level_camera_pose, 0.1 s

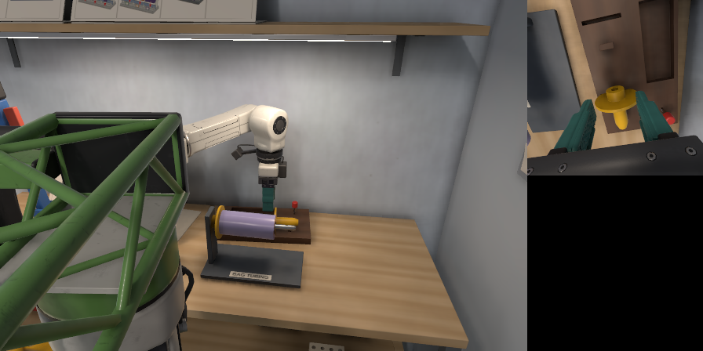R 14 478 862, 0 100 0, 9 0 100, 54. Base. Camera 589, 0 42 91, 100 0 0
R504620466500600500509500600054 B500500500

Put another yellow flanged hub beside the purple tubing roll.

R503621466500600500509500600054
